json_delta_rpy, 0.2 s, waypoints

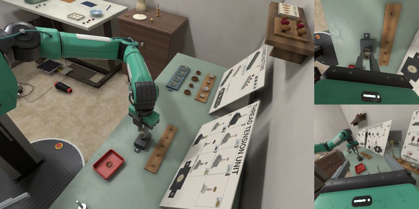R 551 -38 207, 30 95 -7, 94 -30 -17, 110. L 529 378 91, 0 -1 -100, 100 2 0, 19. Camera 795 40 695, -37 59 -72, 79 60 8

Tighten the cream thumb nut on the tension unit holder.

{"right": {"position": {"x": 0.0, "y": 0.1, "z": 0.0}}, "left": {"position": {"x": 0.2, "y": 0.3, "z": 0.1}, "rotation": {"roll": -0.1, "pitch": 0.0, "yaw": -28.0}, "grip": 0.00}}
